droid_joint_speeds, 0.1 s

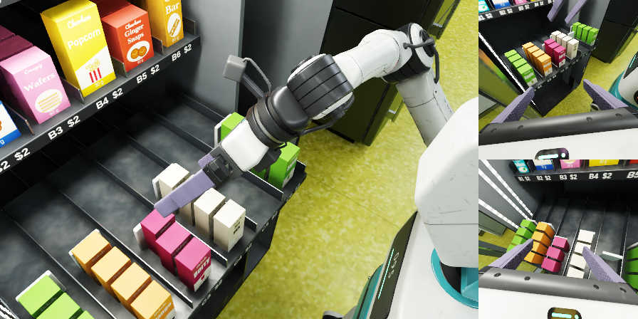R joints 132 11 -86 83 -79 77 79, 490 84 208, 55 33 -77, 10 -94 -34, 128. L joints 77 124 -38 118 -28 80 -29, 282 344 166, 52 -58 -62, -69 -71 9, 128. Torso joints 378. Camera 279 343 675, 27 -57 -77, -87 -49 5

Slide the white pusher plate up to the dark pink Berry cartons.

done
